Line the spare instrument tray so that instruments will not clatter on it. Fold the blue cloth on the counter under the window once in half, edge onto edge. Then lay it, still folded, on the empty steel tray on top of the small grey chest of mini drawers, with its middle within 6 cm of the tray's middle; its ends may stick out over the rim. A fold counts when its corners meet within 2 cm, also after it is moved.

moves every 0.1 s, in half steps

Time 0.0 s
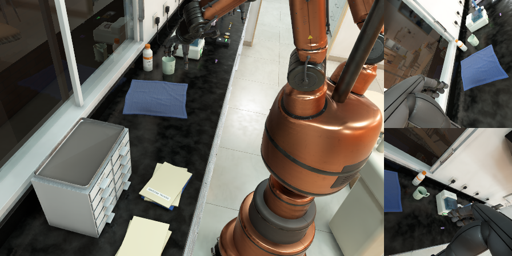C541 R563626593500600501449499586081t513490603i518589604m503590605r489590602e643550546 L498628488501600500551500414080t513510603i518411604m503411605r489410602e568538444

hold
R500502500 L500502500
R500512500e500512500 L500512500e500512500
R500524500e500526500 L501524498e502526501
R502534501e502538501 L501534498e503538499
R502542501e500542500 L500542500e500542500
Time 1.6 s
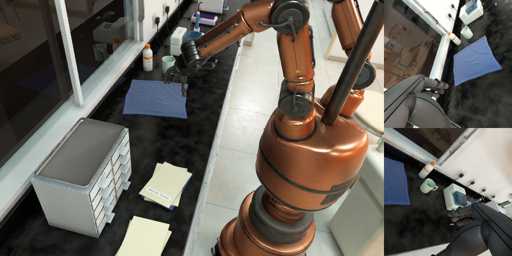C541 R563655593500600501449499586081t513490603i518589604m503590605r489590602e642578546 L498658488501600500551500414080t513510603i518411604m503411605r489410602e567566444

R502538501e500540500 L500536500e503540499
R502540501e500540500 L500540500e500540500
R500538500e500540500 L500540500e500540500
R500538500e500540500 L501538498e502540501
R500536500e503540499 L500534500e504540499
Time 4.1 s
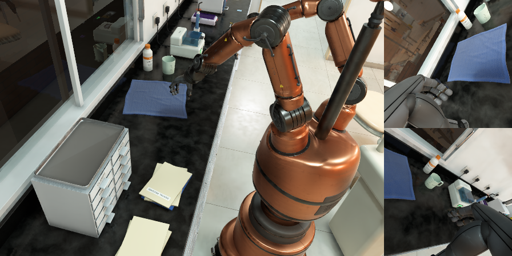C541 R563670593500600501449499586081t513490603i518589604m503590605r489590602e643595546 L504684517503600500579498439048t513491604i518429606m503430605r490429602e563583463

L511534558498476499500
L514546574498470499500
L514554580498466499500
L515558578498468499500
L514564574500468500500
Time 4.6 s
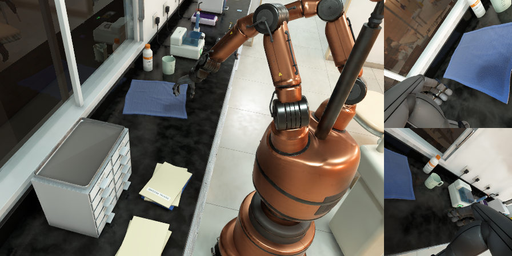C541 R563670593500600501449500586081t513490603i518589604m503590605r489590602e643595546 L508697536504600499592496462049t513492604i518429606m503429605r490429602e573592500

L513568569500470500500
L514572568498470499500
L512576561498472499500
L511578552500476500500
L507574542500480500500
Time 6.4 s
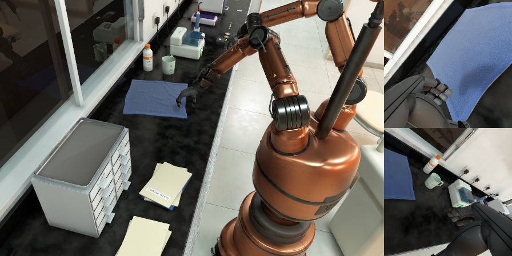C541 R563670593500600501449500586081t513490603i518589604m503590605r489590602e643595546 L513728559505600500600495497049t513492604i518429606m503429605r490429602e582624530

L500514494500498500500
L499528489
L501534492
L501530496
L501526498
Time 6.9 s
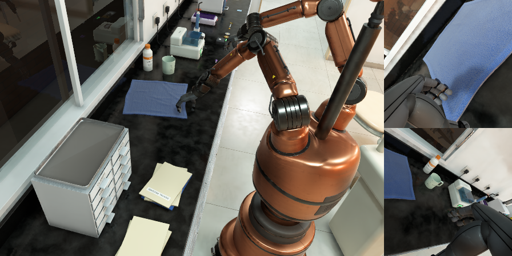C541 R563670593500600501449500586081t513490603i518589604m503590605r489590602e643595546 L513735557505600500600495498049t513492604i518429606m503429605r490429602e581629532

L501524498
L500520500
L500514500
L500506500
hold
hold
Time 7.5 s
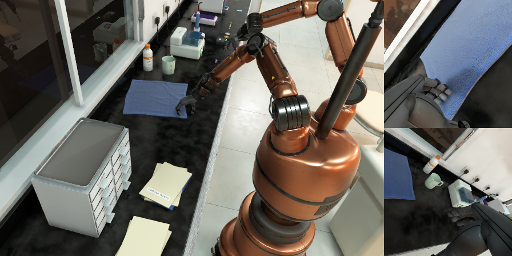C541 R563670593500600501449499586081t513490603i518589604m503590605r489590602e643595546 L513739557505600500600495498049t513492604i518429606m503429605r490429602e581633533

L500504500
L500508500
hold
hold
hold
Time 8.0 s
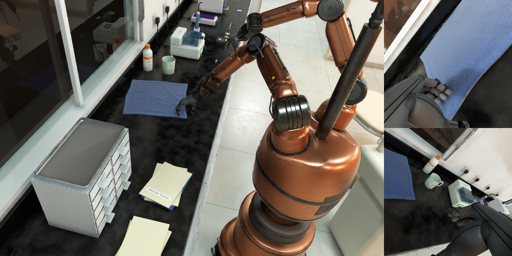C541 R563670593500600501449499586081t513490603i518589604m503590605r489590602e643595546 L513739557504600500600496498049t513492604i517430605m503430605r490429602e581634533

Rt500511501i500488501m500488500r500488500 L501506492501502498500m500499501
R498502499500498500500 L502506482501504498500
R487512496500492500500t500513501i500487500m500488500r500489500 L503506470498508499500
R476524490502486501500t500506500i500498500m500497500r500495500 L505506459498510499500
R470530488501482503500t500510501i500495501m500497500r500494500 L506506449499512497500i500500499
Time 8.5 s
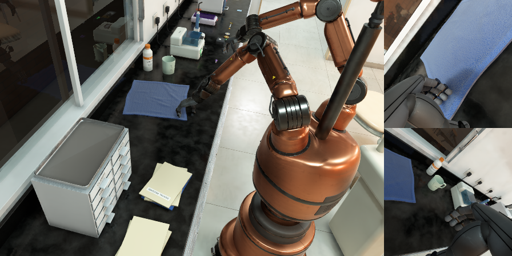C541 R560673592500600501444499583060t513503605i518575605m503577605r490577602e641596546 L513739552504600500600496492050t513492604i518429605m504429605r490429602e582632533

R468534488501480503500t500504500i500496500m500495500r500496500 L506506441499514497500
R466536487501480503500t500503500i500497500r500496500 L506506435499514497500m499499501
R467540485501478503500i500498499m500496500 L507506433499514497500
R466544487501478503500t500508500i500496500m500497500 L507506433499514497500i500500501e492500498
R466548487502478501500t501522497i500488499m500493499 L507506433499514497500e492504499
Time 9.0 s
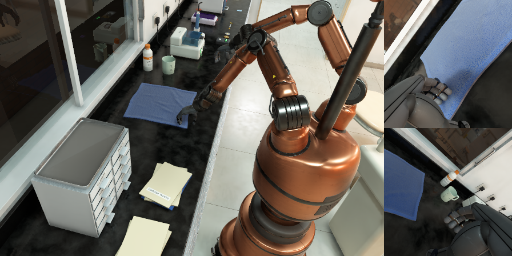C541 R551683589497600502429497570049t513509605i518570605m503571605r490572602e635602549 L514739536504600499598496479050t513492604i518429605m504429605r490429602e581629532

R466554487502478501500t500503500i500497500m500498500 L507506437499512497500
R464556487501476503500t500493500i500504500m500501500 L506506441499510497500
R466562487499476502500 L506506449499508497500
R466566487501478503500i500504500 L505506458499508497500i500501500
R470570488501478503500 L502506467m499500500
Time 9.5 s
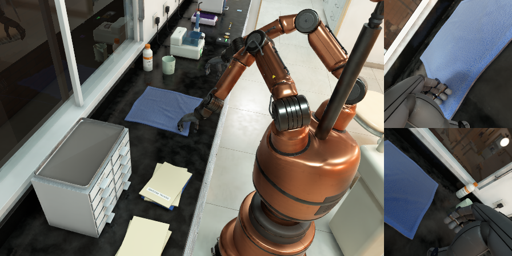C541 R542699585496600502415495553048t513510605i518570605m503570605r490572602e627613553 L516739523504600499595496469050t513492604i518428605m504429606r490429602e578630531

R472574489501478503500 L502504475498502499500i500502500
R476576490501480503500 L502498486
R480572491501484503500t500499500 L502490494
R483566493502486501500 L498480493503500505500
R487560494500488500500 L494474492505500512500
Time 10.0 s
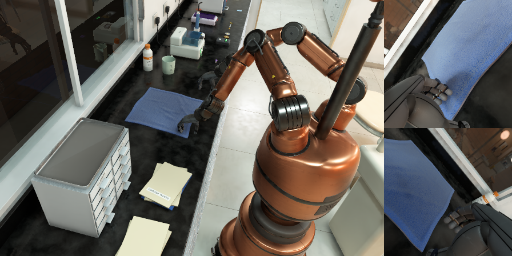C541 R536719582494600503407494537049t513508605i518570605m503570605r490572602e619627555 L516737520502600499595497468050t513492604i518430605m503429605r490429602e578629531

R492552498499492502500 L492476491506500514500i500499500m501501500
R496544501499494502500 L492482491504500514500
R496524499 L494490494501500509500
R500508500
hold
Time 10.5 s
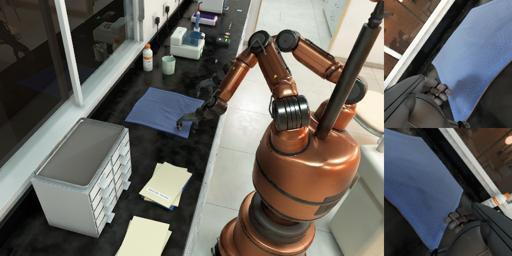C541 R534729582494600502406493533050t513508605i518570605m503570605r490572602e616634556 L514733518493600502595507468050t513492604i518429605m504429606r490429602e582631533

hold
hold
hold
L502500501
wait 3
R491512503 L498502499
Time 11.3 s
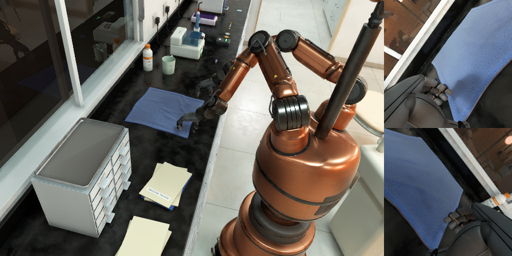C541 R534729582493600502406493533050t513508605i518570605m503570605r490572602e616634556 L514734518493600502595507468050t513492604i518429605m504429606r490429602e582631533

R483524507 L496506501500498500500e503512505
R487530508 L495510503500496500500
R490528505 L497512503
R495528503 L498514499
R498526499 L499518497
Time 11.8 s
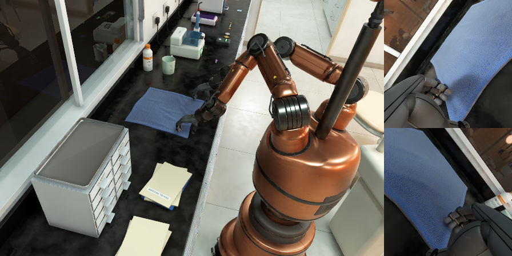C541 R531737584494600502406493533050t513508605i518570605m503570605r490572602e616644559 L513737519493600502595507470050t513492604i518429605m504429606r490429602e582635534

R500522500 L500518500
R500518500 L502518501
R502522501500498500500e500516500 L500516500
R502526501t500501500e501520503 L497514501
Re494518498 L499514502
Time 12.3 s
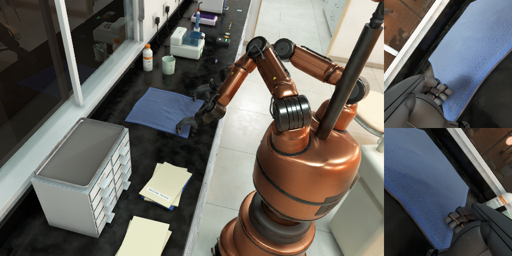C541 R531738583493600502406493532049t512509604i518570605m503570605r490572602e616647559 L513740518494600502595507470050t513492604i518429605m504430605r490429602e581638534

hold
hold
hold
Rt501499500
Lt500500501e492504499
Rt502499501e492514493 L498514499e480494496
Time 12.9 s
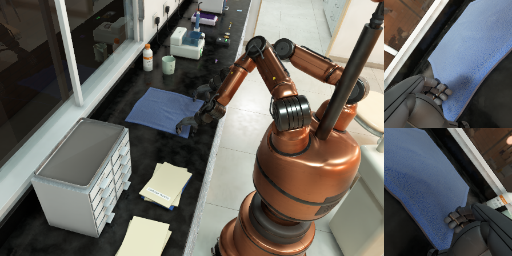C541 R532738583494600502405493532049t512509604i518571605m503571605r490572602e616647559 L513740519494600502595506470050t512492604i518429605m504430605r490429602e580636534

R499520504t501505501i500495500m500495500r500495500 L498512499t500494501i500505500m500505500r500505500e479494493
R501510503 L503510499t500495500e490496497
R503506503i500495500m500495500r500495500 L504508499i500505500m500505500r500505500e498502499
R503506503t500504500i500495500m500495500r500495500 L504508499t500496500i500505500m500506500r500505500
R504508501t500504500i500495500m500495500r500495500 L505508497t500496500i500505500m500506500r500505500
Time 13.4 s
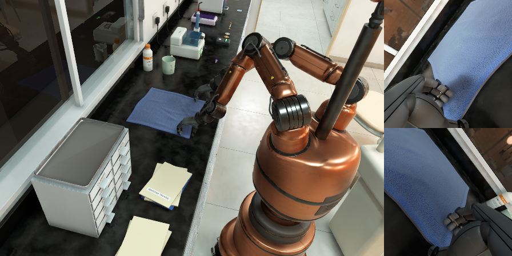C541 R533738583494600502405493532039t513513605i518565605m503565605r490566602e615644558 L514740518494600502595506470041t512489604i518435605m504435606r490435602e576633532

R504508501t500504500i500495500m500495500r500495500 L507508498t500495500i500505500m500506500r500505500
R504508501t500504500i500495500m500495500r500495500 L507508498i500506500m500506500r500505500
R504508501t500504500i500495500m500495500r500494500 L505506497t500496500i500506500m500506500r500505500
R504506499t500504500i500495500m500495500r500494500 L505506497t500496501i500506500m500506500r500505500
R506506500t499504500i500494500m500495500r500494500 L505506497t500496501i500506500m500506500r500505500
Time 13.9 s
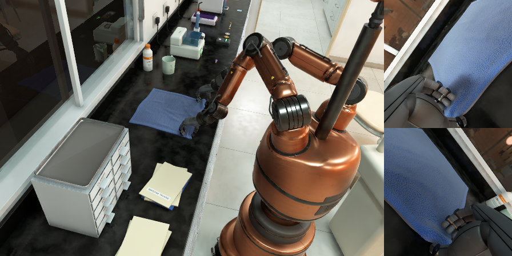C541 R534738583493600502405493532027t513518604i518558605m503558605r490557602e612641554 L515740518494600502595507470027t513483604i518443606m504444606r490442602e577633532

R506506500t499504500i500494500m500495500r500494500 L507506498t500496500i500506500m500506500r500505500
R506506500t499504500i500494500m500495500r500494500 L507508498t500494500i500506500m500506500r500505500
R506506500t499504500i500494500m500495500r500494500 L507508498t500494500i500506500m500506500r500505500
R506506500t499505500i500494500m500495500r500494500 L507506498i500507500m500506500r500505500
R507506498t499505500i500493500m500495500r500494500 L507508498t500494500i500507500m500506500r500505500
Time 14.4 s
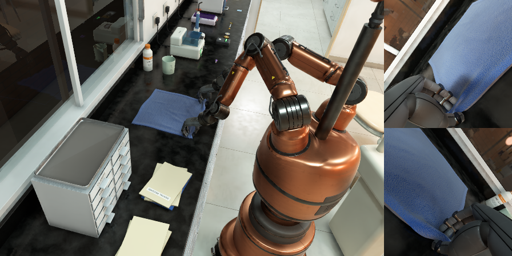C541 R535738582493600502405492532014t513523605i518550606m503550605r490548603e609639550 L517740517493600502595507470012t513477605i518452606m504452606r490450602e579633532

R509506499t500505500i500493499m500495500r500494499 L507508498t500493499i500507499m500506499r500506500
R509506499501502498500t500505500i500493499m500495500r500494499 L508508496t500493499i500508498m500506499r500506500
R507506498t500505500i500493499m500495500r500494500 Lt500493499m500506499r500506500e497502501
R505506497t500506500i500494499m500495500r500495500 L505508497t501497499i500502499m500501499r500507500e490498497
R507506498t500507499i500494498m500495500 L506508496t502482494i498510496m500505497e489496496
